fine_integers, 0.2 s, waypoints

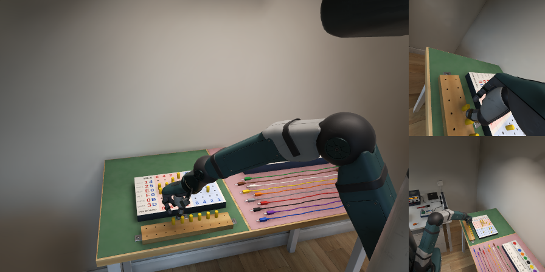R 423 464 62, 0 0 -100, 63 77 0, 10, tips 15 29 124, 16 65 125, 7 43 74. Camera -274 411 692, 89 -5 -45, -4 -100 3
42259,46357,6246,10575,29559,8,1025,1530,2894,12429,1559,6496,12537,662,4342,7431

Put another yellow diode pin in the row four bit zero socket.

41971,46522,4929,10557,29621,50,1039,1549,2882,12431,1553,6508,12536,658,4341,7440
